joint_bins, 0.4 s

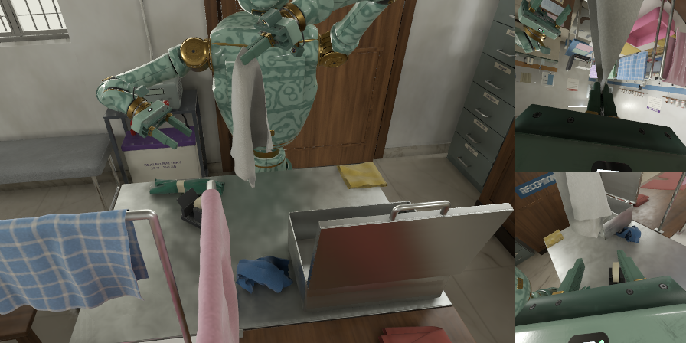R joints 40 70 -19 114 135 -68 -21, 488 -250 276, 36 80 -47, 91 -41 0, 60. L joints 151 20 -120 90 158 -26 168, 553 -60 512, 45 -78 -43, 88 48 6, 2. Torso joints 292. Base. Camera 1332 -43 769, -81 0 -59, 2 100 -3

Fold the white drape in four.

128 128 128 128 128 128 128 140 128 128 128 128 128 128 128 7 128 128 128 128
